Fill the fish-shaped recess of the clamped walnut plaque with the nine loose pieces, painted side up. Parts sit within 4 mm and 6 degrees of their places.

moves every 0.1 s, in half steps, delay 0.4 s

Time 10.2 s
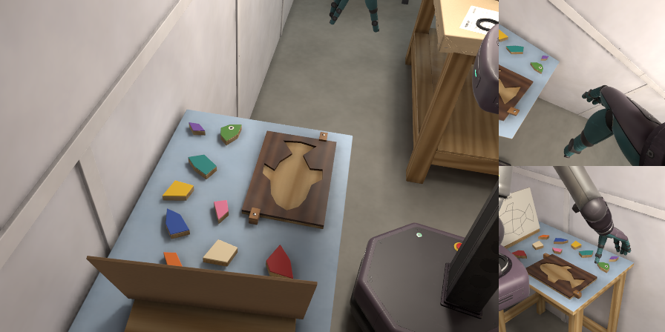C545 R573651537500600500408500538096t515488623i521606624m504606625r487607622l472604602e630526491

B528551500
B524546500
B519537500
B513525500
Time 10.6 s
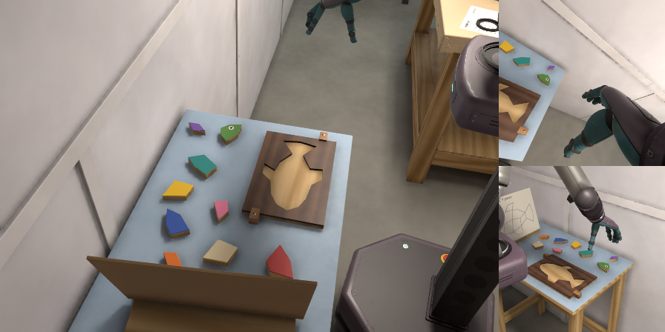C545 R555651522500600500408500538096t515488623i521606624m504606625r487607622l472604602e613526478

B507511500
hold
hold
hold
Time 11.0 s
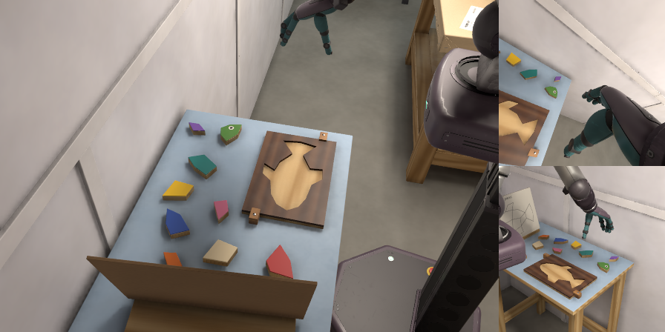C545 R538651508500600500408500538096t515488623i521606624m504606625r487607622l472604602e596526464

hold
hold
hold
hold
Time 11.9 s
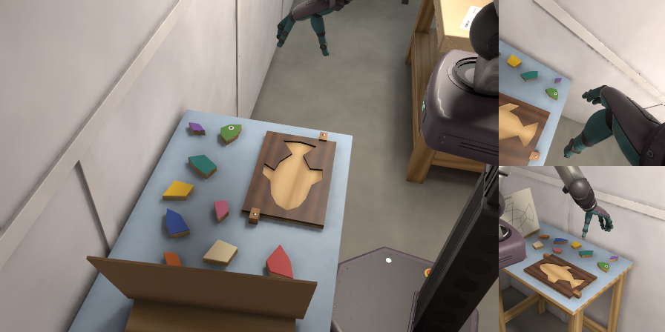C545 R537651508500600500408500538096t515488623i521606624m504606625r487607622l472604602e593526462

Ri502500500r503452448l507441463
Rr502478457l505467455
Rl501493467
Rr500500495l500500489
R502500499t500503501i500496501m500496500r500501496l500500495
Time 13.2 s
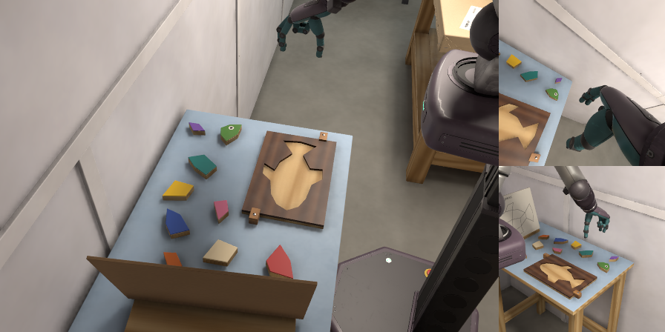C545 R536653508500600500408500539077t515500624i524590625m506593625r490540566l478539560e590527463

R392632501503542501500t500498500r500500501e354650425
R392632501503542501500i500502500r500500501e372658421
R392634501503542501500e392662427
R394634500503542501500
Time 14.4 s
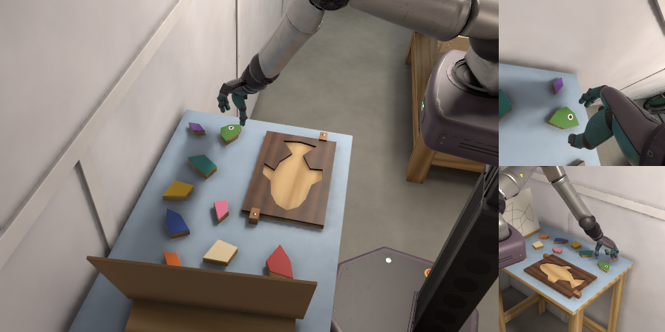C545 R493708509501600500439501580066t515507624i524587626m506588625r490540566l479539560e539584446

hold
hold
hold
R503498501
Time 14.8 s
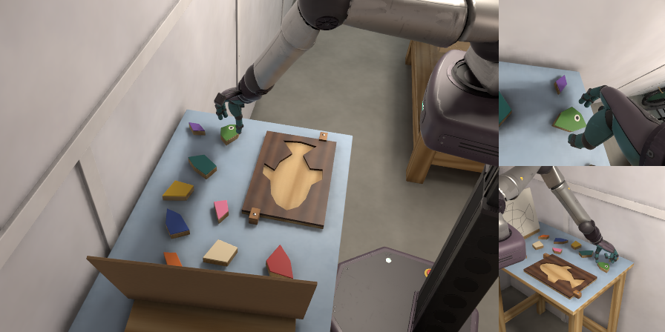C545 R491713508500600500442500582066t515507624i524587626m506588625r490540566l479539560e538590444

R503496503
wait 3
R503512501500498500500
R500526500t500501500
R500538500t500506500i500498500m500497500r500500499l500500499
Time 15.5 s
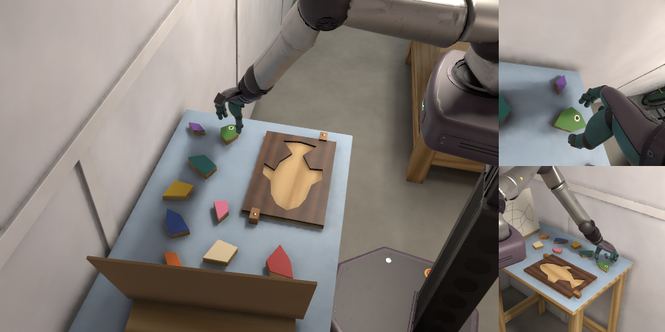C545 R491713508500600500442500582066t515507624i524587626m506588625r490540566l479539560e538590444

R503538501t500505500i500496500m500495500r500500499l500501500
R503530501t500512500i500489500m500488500r501500500l500501500
R503518501t500510500i500489500m500488500r500500501l500500501
R503510501t499500500i500497500m500497500
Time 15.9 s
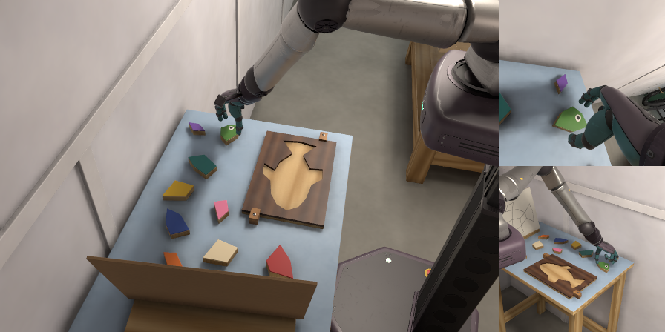C545 R491715508500600500442500581066t515507624i524587626m506587625r490540566l479539560e537591444

Rt500504499i500499499m500500499r500500499l500500499
Rt501512498i499496499m500498498r500500497l501500497
Rt502518497i499493499m500494498
Rt502516498m500493499r500500497l501500497
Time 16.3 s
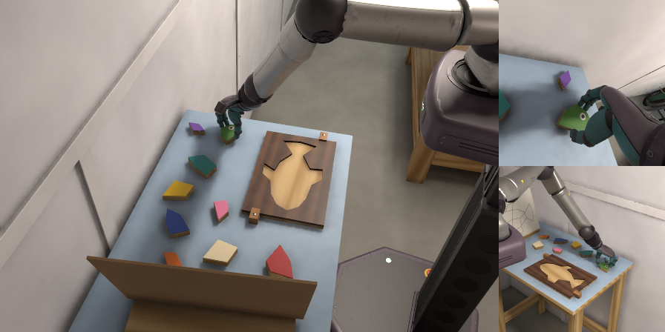C545 R491719509500600500442500581048t515515625i524579626m506577626r490540566l479539560e537596444

Rt502517497i499490499m500491498r500500497
Rr500500497l500500498
Rm500491498r500500497l500500498
R503498501r500500497l500500498
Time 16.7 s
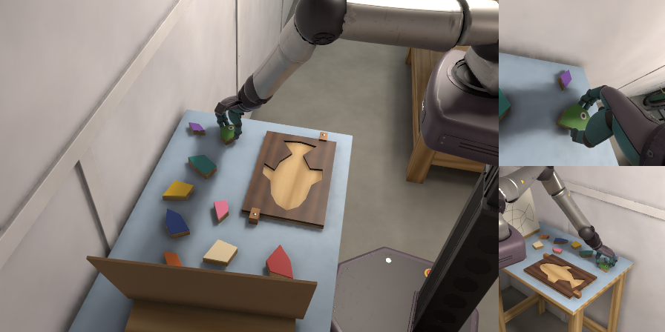C545 R491720509500600500442500581047t515517624i524579625m506578625r490540564l479539557e536597444

R503488501
R504476499501498502500r500501498l500501498
R503450497501486502500
R509430489500472500500
R526428459500450500500t500517497r499501498l500501498
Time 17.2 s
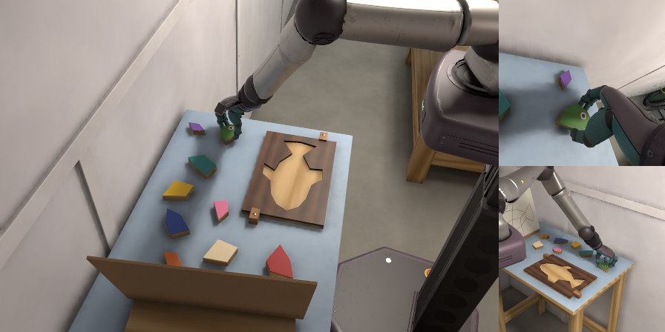C545 R491720509500600500442500581046t515517624i523579625m506577625r491540560l479539554e536597444

R547440427500432500500e522414501
R563462394500414500500
R572478376500404500500t501517497r500502499
R576492370497398499500
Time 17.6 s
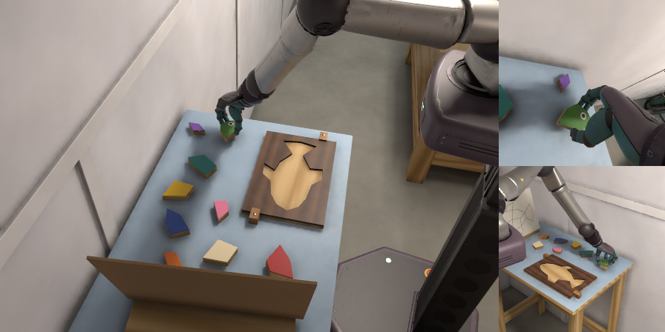C545 R491714508500600500437500578046t516517624i523579625m506577625r491541558l479540553e537591445

R577496368497396499500e507486478
R579500367497396499500
R579500367497396499500
R579500367497396499500
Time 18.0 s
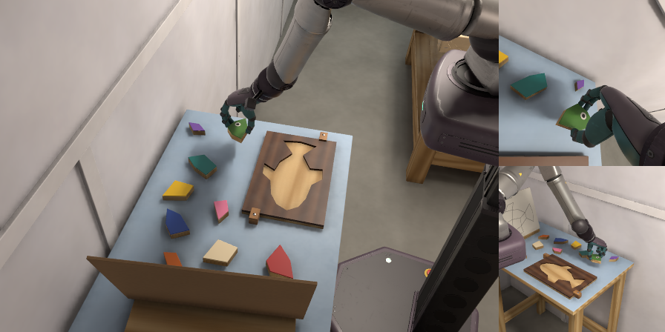C545 R499707495500600501411499546046t515517624i523579625m506577625r490542556l478541551e540579443

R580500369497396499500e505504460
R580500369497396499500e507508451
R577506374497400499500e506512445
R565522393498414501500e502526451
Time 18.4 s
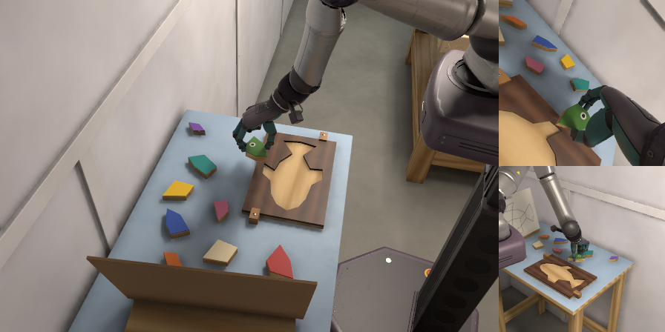C545 R510707474500600501400500492046t515517624i523579625m506577625r490543556l478541551e542577439

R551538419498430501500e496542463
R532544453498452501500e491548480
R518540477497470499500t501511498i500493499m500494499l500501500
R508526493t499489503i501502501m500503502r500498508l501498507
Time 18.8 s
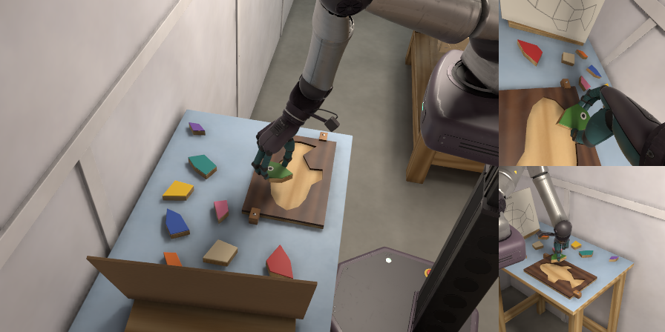C545 R522707453500600501420501440046t515517624i523579625m506577625r490543556l478541551e543577431

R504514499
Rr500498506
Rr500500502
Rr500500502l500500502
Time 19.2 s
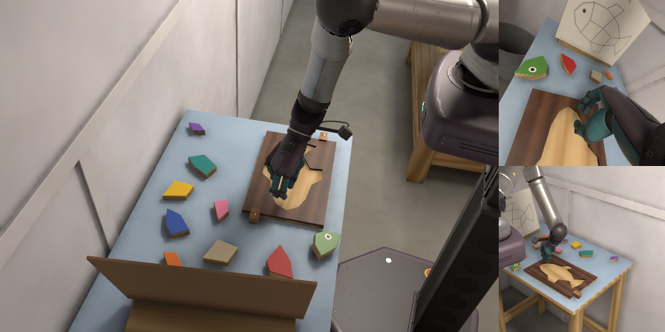C545 R528713443500600500442500418020t516534621i523569624m506568623r490543556l478542551e542584427

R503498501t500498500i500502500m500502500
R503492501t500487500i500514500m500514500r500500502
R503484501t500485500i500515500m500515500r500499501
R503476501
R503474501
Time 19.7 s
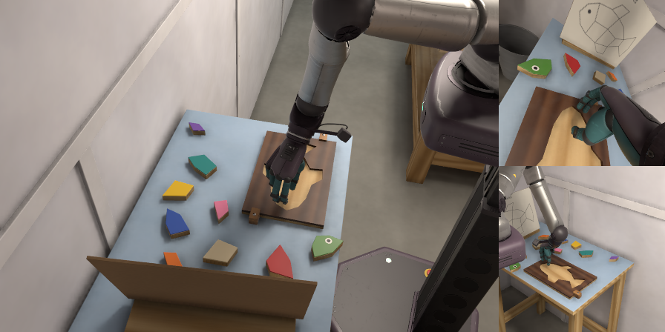C545 R528715443500600500445500417036t515521625i524572625m506572625r490541564l479539558e541586427

R503478501
hold
hold
hold
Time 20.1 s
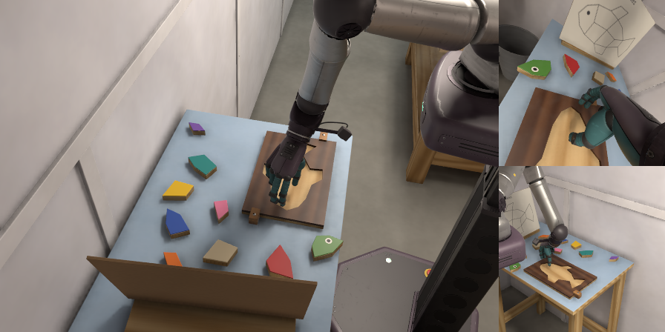C545 R528713443500600500444500417063t515508625i524586625m506586625r490540566l479539559e542584427

hold
R503494501
R504490499500502500500
R509486490500514500500
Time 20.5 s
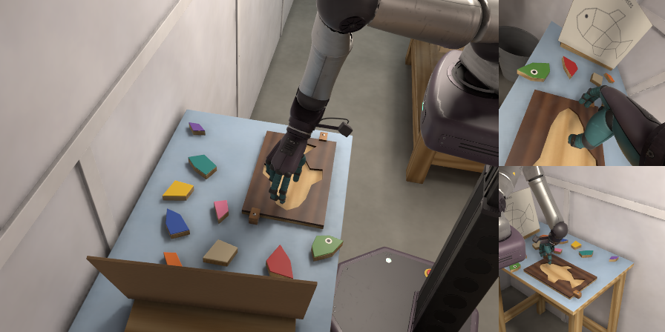C545 R528710443500600500444500417066t515506625i524587625m506587625r490540566l479539559e543581427

R514486480500530500500
R524488464500554500500e519474470
R529490454500574500500e526474453
R535494448500592500500e534478433
R537496447500604500500e543480416
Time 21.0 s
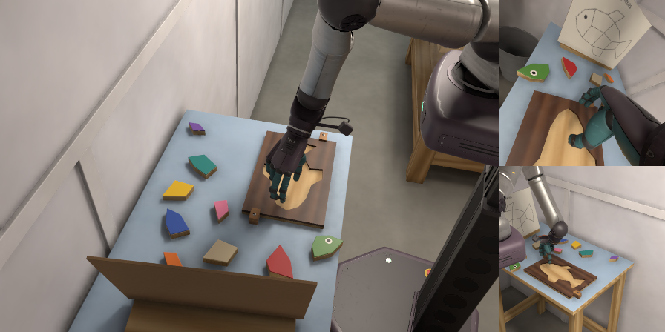C545 R529709442500600500443500418066t515506625i524587625m506587625r490540566l479539559e543580427

R539498448500610500500e556484398
R541500448502612499500e570484385
R539498448502612499500
R541498448502610499500
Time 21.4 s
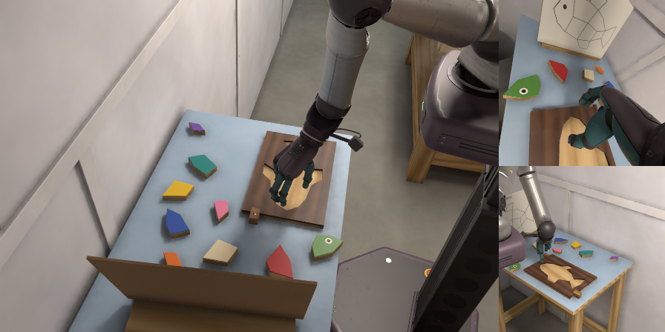C545 R532708436500600499419500442066t515506625i524587625m506587625r490540566l479539559e547576421

R538500451500600500500
R534500457500586500500e617496386
R529500461500576500500
R523500462500566500500
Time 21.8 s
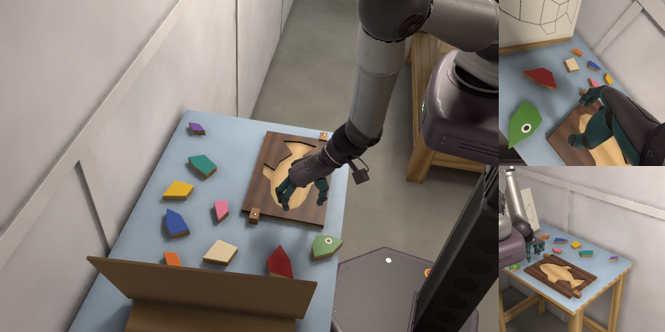C545 R537708427500600500400500498066t515506625i524587625m506587625r490540566l479539559e556573405

R521500463498560501500e604510426
R517500464498554501500e547498471
R514502468498552501500e487484517
R516502471500554500500e446478546
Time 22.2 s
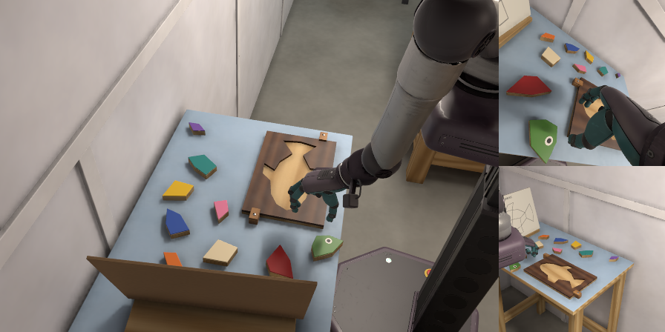C545 R542708421500600500411500546066t515506625i524587625m506587625r490540566l479539559e572572388

R521506468500568500500
R528510463499582498500
R526520466499582498500
R521526476501572496500
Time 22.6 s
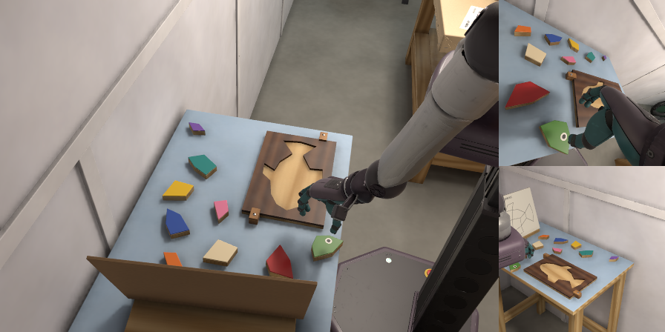C545 R545708415499600500430500571066t515506625i524587625m506587625r490540566l479539559e583572380

R514526487501552497500
R509522495499532498500
hold
R503506501
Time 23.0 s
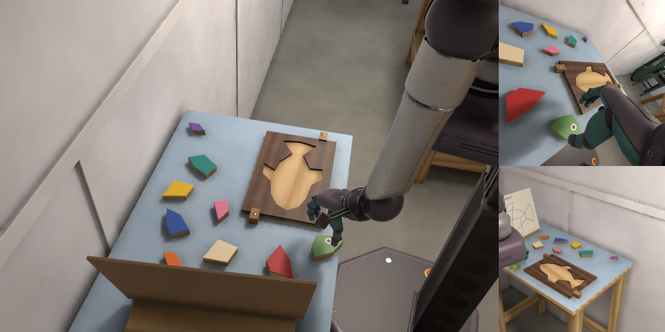C545 R547709410499600500462500593066t515506625i524587625m506587625r490540566l479539559e571570389

hold
hold
R501512502
R501526502t500501500i500499500e498528488
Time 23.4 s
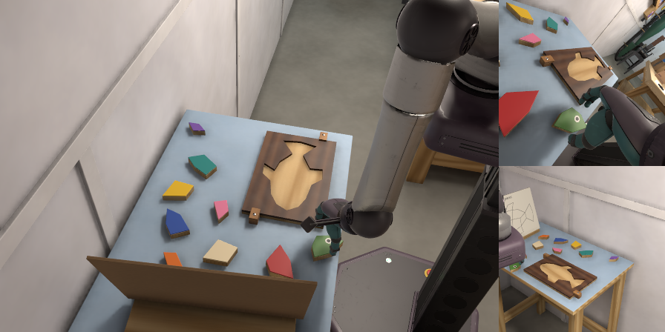C545 R549713408500600500484500599066t515506625i524587625m506587625r490540566l479539559e565575392

R501536502t501506500i500497500m500497500e499536484
R501536502t500505500i500495500m500495500
R501528502t500511500i500487500m500488500
R503518501t500511500i500488500m500488500
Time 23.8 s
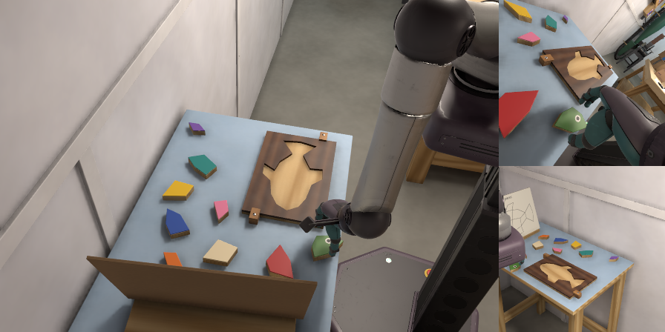C545 R549714408500600500485500599066t515506625i524587625m506587625r490540566l479539559e565575392

Rt500502500i500499500m500499500
Rt501507499i500498500m500501500r500501499l500500499
Rt501514498i499495499m500498499r500500497l500500497
Rt501516498i499492499m500494499l501500497
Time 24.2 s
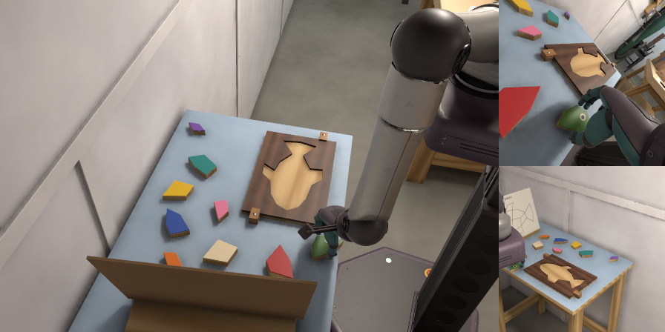C545 R549720408500600500485500599050t515514625i524579625m506579625r490540566l479539559e564580390

Rt502517497i499488498m500491498r500500497
Rr500500497l501501498
Rl500500498
Rr500500497l500500498
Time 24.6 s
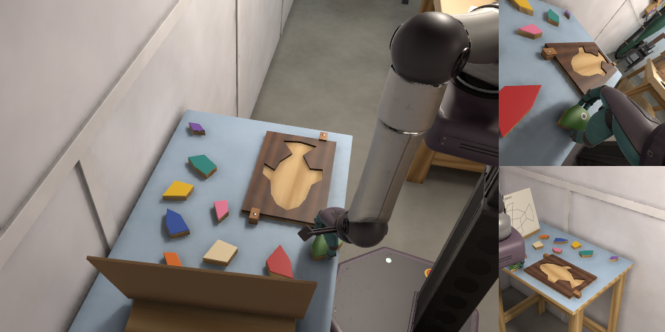C545 R549720408500600500485500599048t515517624i524579625m506578625r490540564l479539557e564582390

Rt502517497i499489499l500500498
R501494502r500501497l500501498
R501488502500498500500
R501474502500486500500
R501460504500470500500r499501498l500501498
R498446507500446500500
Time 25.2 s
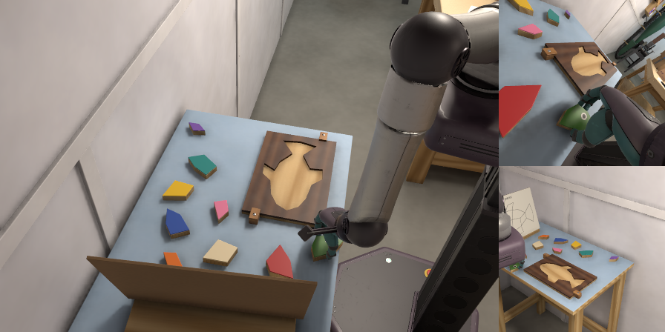C545 R549720408500600500485500599047t515516624i524579625m506577625r490540559l479540554e564582390

R493440517500428500500e572442469
R486450526501420502500r500502499
R482464534501422502500
R481476538501426502500e608514425
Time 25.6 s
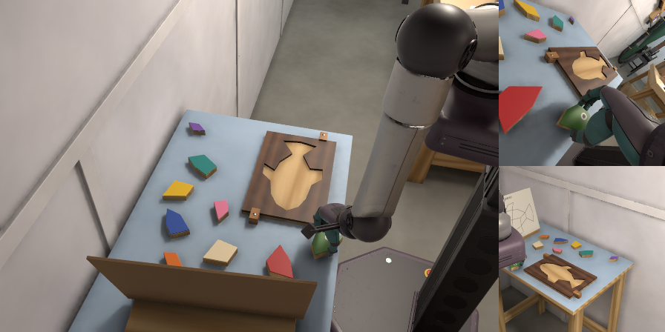C545 R549716408500600500476500597047t515516624i524578625m506577625r490541557l478541552e566578390

R481484538502436499500e586526437
R488490538503446497500e530518475
R488494534501452497500e460500524
R488498532500456500500e416488556
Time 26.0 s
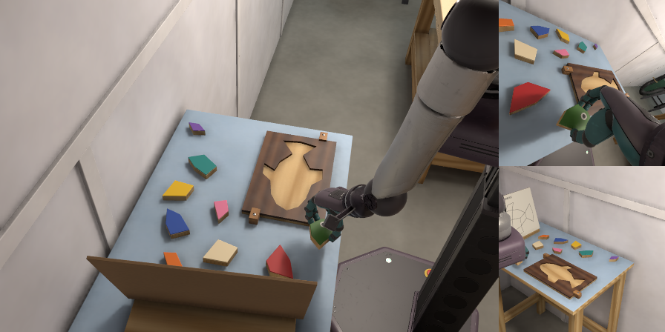C545 R546709412499600500439500579047t515516624i524578625m506577625r490543556l478541551e577571384

R486500526498456501500e401486574
R481500530498444501500e381490602
R474500541500428500500e370496625
R467498552498410501500e372504639
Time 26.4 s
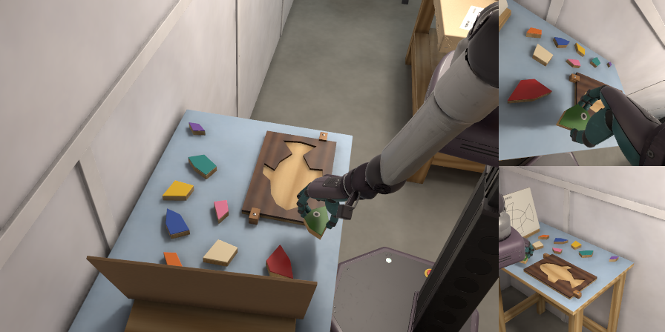C545 R543708418500600501418499557047t515516624i524578625m506577625r490543556l478541551e584573378

R465498558497400499500
R466500560496394499500
R466500562496390499500e420514635
R466502567498388501500
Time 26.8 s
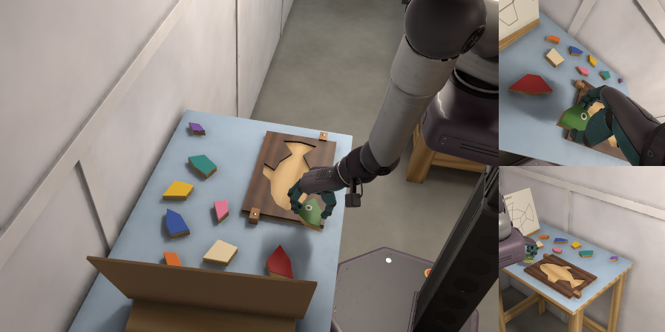C545 R540708423500600502404500529047t515516624i524578625m506577625r490543556l478541551e567572392

R466508569498390501500
R471516565500396500500
R481528551500412500500
R491534535500430500500
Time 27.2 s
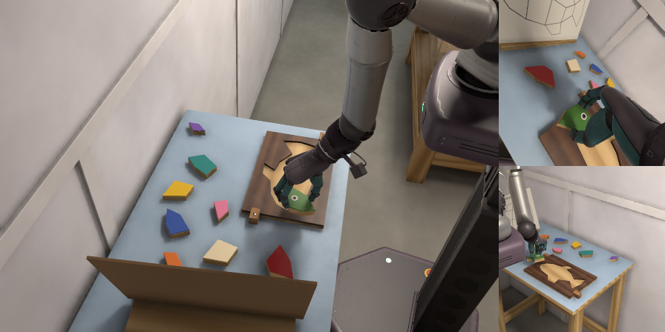C545 R533708432500600500404500473047t515516624i524578625m506577625r490543556l478541551e551573414

R498532518500454500500
R501522508500474500500
R501512504500488500500
hold
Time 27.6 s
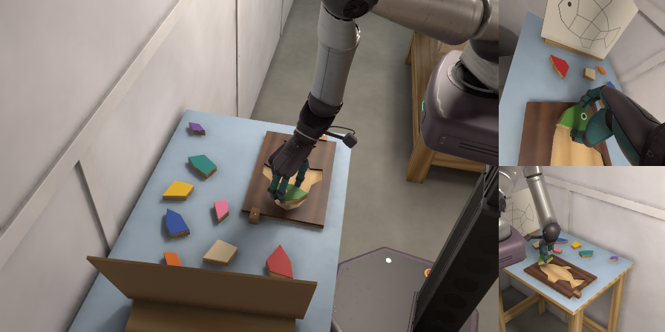C545 R529711441500600500431500428047t515516624i524578625m506577625r490543556l478541551e543577429

hold
hold
hold
hold
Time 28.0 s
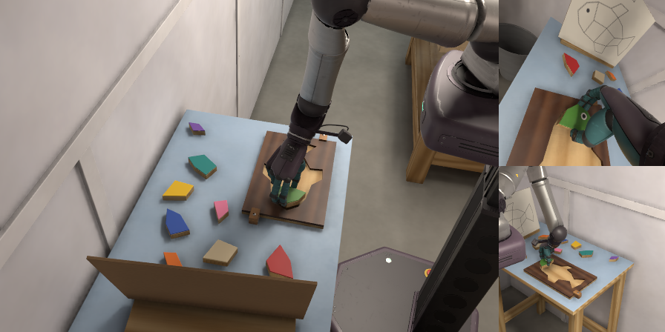C545 R528715442500600500443500418047t515516624i524578625m506577625r490543556l478541551e541582432

R503500501
R503504501e499508492
R503506501
R502508499
R503510501
R503512501
R502512499
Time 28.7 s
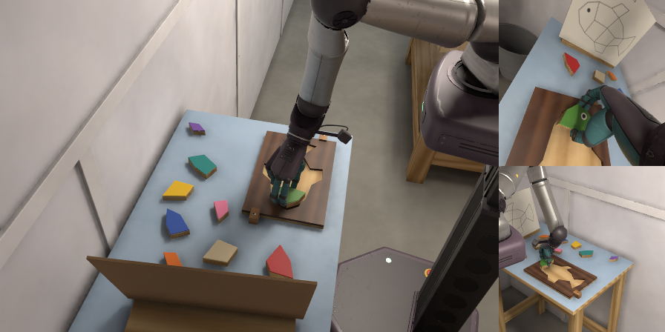C545 R528715442500600500443500418047t515516624i524578625m506577625r490543556l478541551e541583432

R501510497
hold
hold
hold
